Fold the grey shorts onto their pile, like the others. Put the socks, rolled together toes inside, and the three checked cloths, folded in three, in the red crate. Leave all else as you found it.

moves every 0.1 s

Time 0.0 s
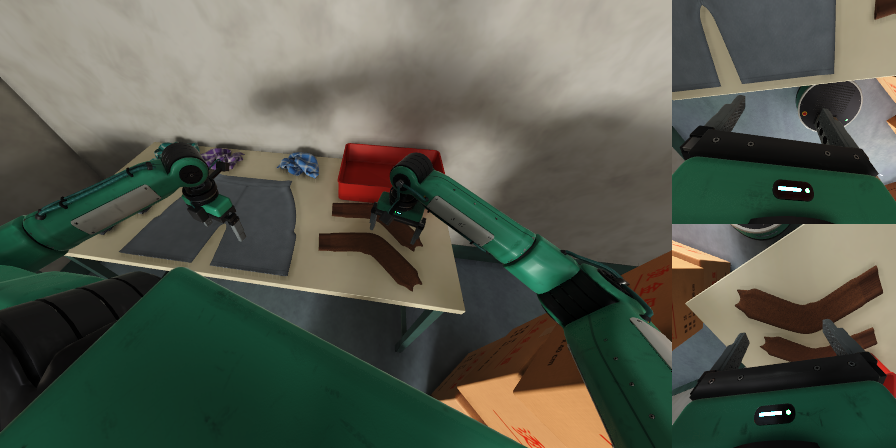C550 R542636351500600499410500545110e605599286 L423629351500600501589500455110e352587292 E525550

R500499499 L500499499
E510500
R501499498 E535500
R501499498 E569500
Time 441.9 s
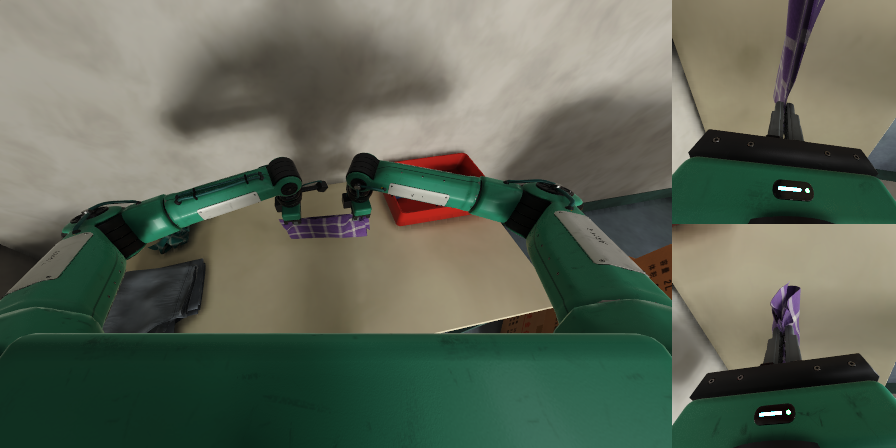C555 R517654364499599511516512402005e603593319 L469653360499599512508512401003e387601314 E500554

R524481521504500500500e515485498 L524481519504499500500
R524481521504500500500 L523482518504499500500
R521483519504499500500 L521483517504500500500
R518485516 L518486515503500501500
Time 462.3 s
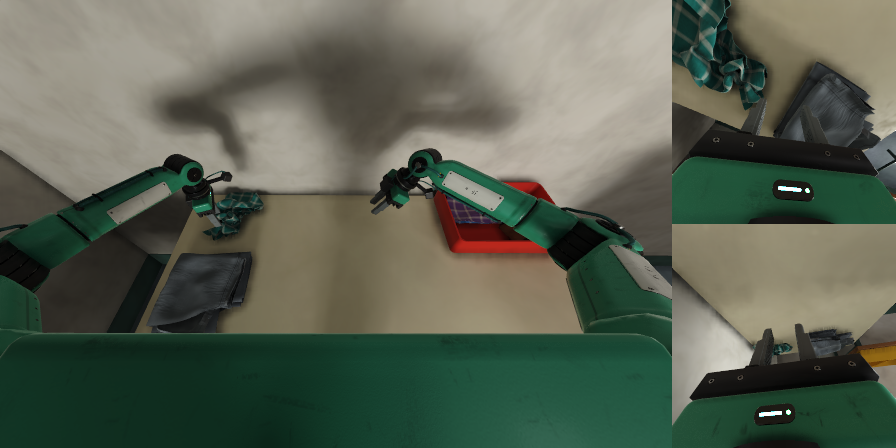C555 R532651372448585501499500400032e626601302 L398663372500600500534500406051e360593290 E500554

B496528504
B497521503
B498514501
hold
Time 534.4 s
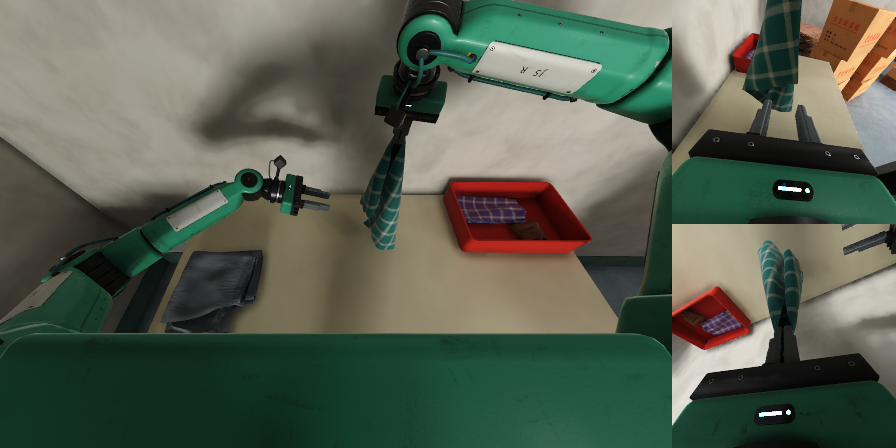C555 R535580361509595528404500529002e617538315 L495630360595532499499500400036e375614296 E500554

hold
hold
hold
hold
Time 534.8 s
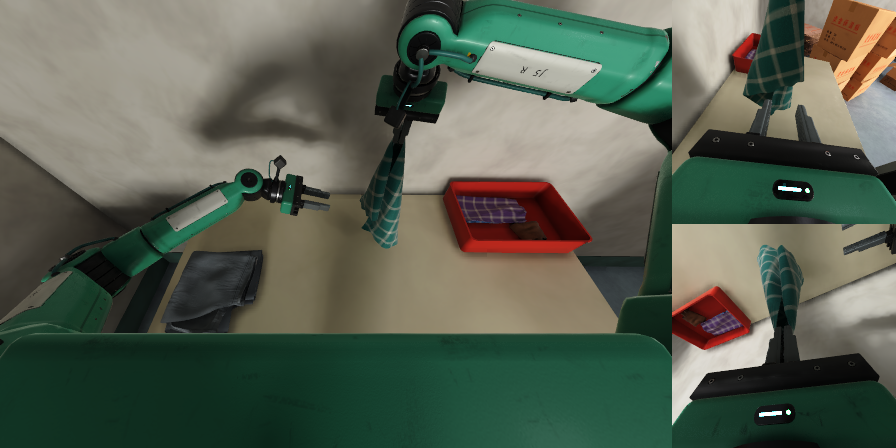C555 R535580361509595528404500529002e617538315 L495630360595532499499500400036e375614296 E500554

hold
hold
hold
hold
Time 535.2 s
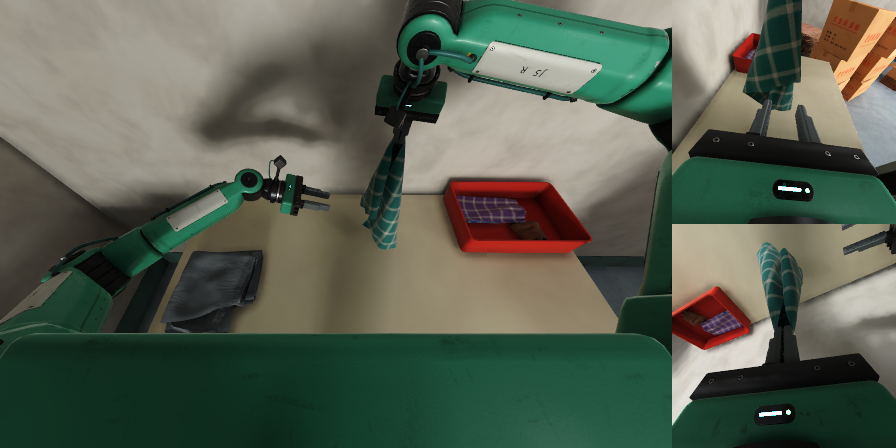C555 R535580361509595528404500529002e617538315 L495630360595532499499500400036e375614296 E500554

hold
hold
hold
hold
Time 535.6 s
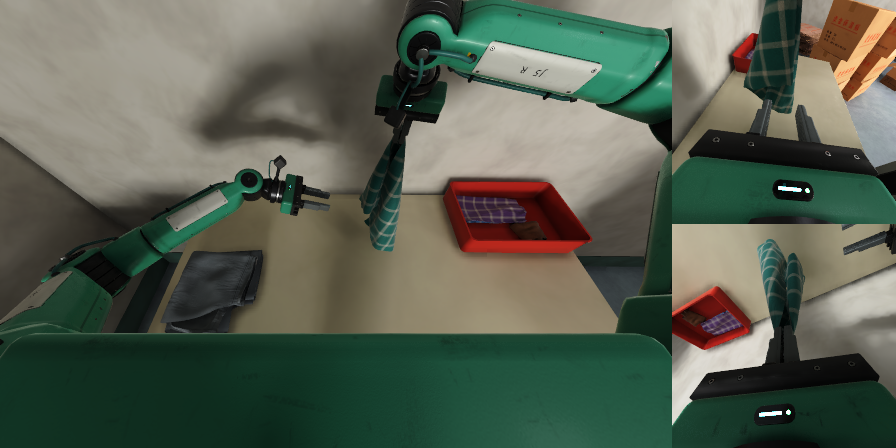C555 R535580361509595528404500529002e617538315 L495630360595532499499500400036e375614296 E500554

hold
hold
hold
hold
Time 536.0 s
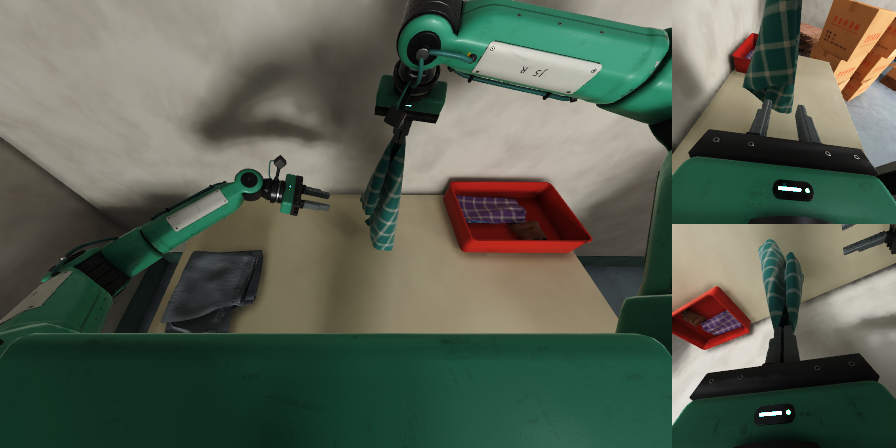C555 R535580361509595528404500529002e617538315 L495630360595532499499500400036e375614296 E500554

hold
hold
hold
hold
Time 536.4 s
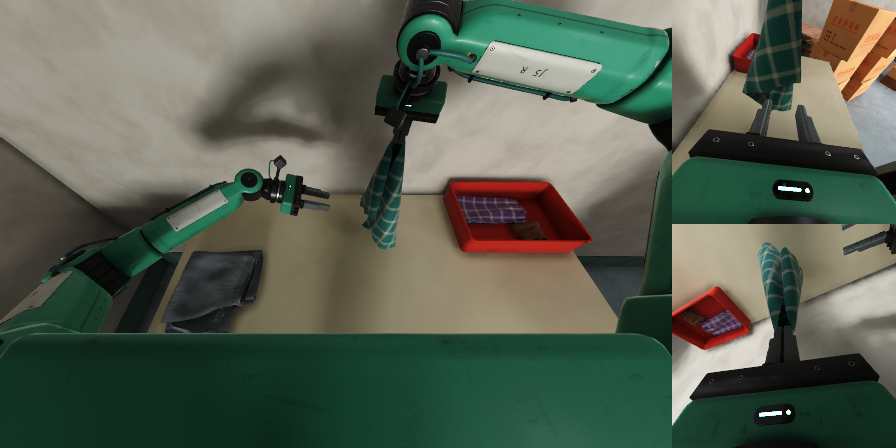C555 R535580361509595528404500529002e617538315 L495630360595532499499500400036e375614296 E500554

hold
hold
hold
hold
